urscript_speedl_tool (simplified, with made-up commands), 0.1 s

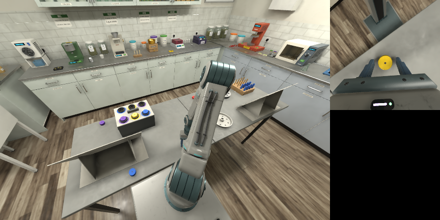R 157 749 383, -2 97 -26, -100 0 10, 62. Base. Camera 1623, 0 71 71, 100 0 0

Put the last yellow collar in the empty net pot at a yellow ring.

speedl(in_tool([-0.002, 0.000, 0.003, 0.00, 0.00, 0.00]), a=5)
rq_move(176)
set_base([0.000, 0.000, 0.00])
